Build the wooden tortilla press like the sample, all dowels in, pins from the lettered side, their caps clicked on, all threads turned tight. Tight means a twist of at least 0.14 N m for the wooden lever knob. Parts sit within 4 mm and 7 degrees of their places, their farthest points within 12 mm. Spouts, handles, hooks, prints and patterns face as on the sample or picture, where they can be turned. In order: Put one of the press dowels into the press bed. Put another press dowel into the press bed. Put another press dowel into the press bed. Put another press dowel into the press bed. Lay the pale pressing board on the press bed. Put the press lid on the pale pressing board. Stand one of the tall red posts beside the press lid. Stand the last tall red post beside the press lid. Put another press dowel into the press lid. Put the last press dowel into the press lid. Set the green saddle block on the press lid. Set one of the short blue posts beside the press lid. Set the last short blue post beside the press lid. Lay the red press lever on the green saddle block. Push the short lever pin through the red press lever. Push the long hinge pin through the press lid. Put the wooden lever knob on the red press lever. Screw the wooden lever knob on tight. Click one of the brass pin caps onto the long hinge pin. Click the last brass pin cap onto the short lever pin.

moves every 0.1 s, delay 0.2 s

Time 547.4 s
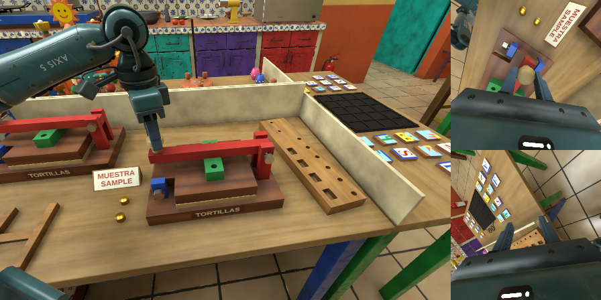C538 R607551306527585545476551418052e631527221 L463570349501600500474500597034e398537318 E520538

L500500500500553500500
L500500500500553500500
L500500500500553500500
L500500500500553500500
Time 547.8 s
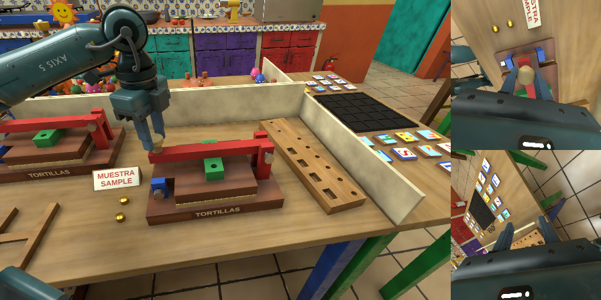C538 R607551306527585545476551418052e631527221 L463569349501600500551499586034e398538318 E520538

L500499500501553500500
L500499500501553500500e499498499
L500500500500553500500
L500500500500553500500
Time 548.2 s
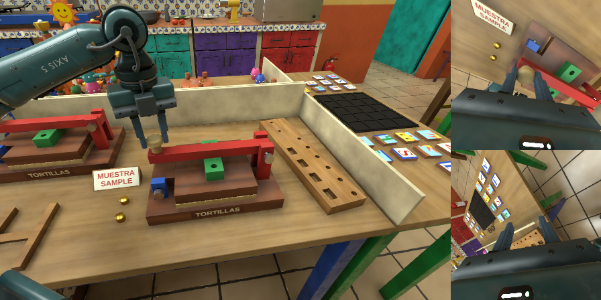C538 R607551306527585545476551418052e631527221 L463569349501600500598499522034e398538318 E520538

L501499500501553499500
L501499500501553499500
L500500500500549500500
L500500500500531500500
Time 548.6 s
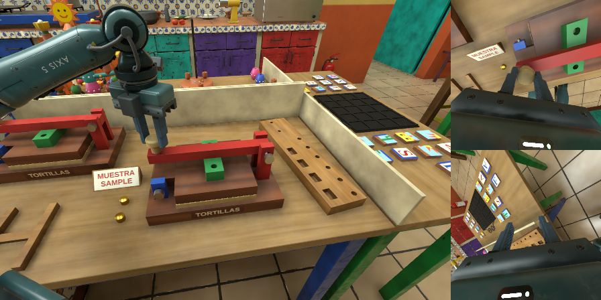C538 R607551306527585545476551418052e631527221 L463569349501600501584499445034e398539319 E520538

hold
hold
L500500499500500500500
L500500499500500500510
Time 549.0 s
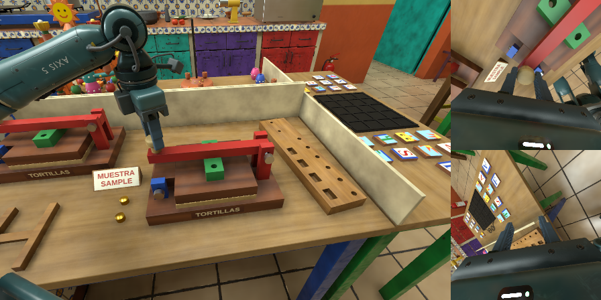C538 R607551306527585545476551418052e631527221 L463569349501600500558499418034e398540319 E520538

L500500500500500500509
hold
L500501500
L500501500500496500500
